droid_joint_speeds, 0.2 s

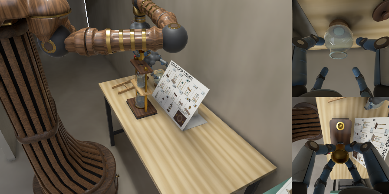R joints 30 91 -81 121 95 -98 136, 525 -15 1134, 0 0 -100, 71 -70 0, 43, tips 0 -32 178, 31 0 178, 0 31 178, -32 0 178. L joints 54 41 -83 105 23 -80 -8, 769 205 857, 54 -3 -84, -55 74 -38, 123, tips 0 71 179, 72 0 179, 0 -72 179, -72 0 179. Torso joints 368. Base. Camera 91 -1104 1642, 32 75 -58, 92 -39 0

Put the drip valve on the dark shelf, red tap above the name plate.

[0.02, -0.01, -0.07, 0.13, -0.19, 0.05, 0.09, 0.85, 0.000, 0.000, 0.000, 0.000, 0.000, 0.000, 0.000, 0.000, 0.000, 0.000, 0.000, 0.000, 0.00, 0.00, 0.00, 0.00, 0.00, 0.00, 0.00, 0.37, 0.000, 0.000, 0.000, 0.000, 0.000, 0.000, 0.000, 0.000, 0.000, 0.000, 0.000, 0.000, 0.000, 0.000, 0.000, 0.00]
